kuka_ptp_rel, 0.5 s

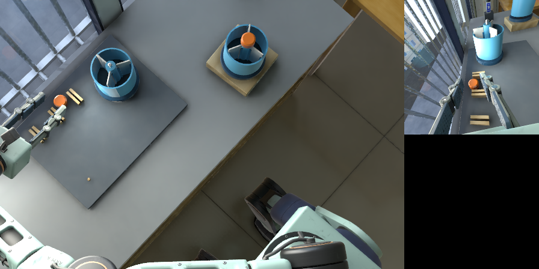R joints -49 87 -55 52 5 72 -72, 646 83 856, 14 -81 -57, -99 -17 0, 43. Torso joints 376. Base. Camera 231 83 2144, 9 -14 -99, -75 -66 2

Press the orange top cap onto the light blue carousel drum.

PTP_REL {A1 2.64, A2 3.36, A3 0.99, A4 -1.90, A5 0.01, A6 -1.98, A7 1.64}
SET_base({forward 0.3, left 0.2, turn_left 0.00})
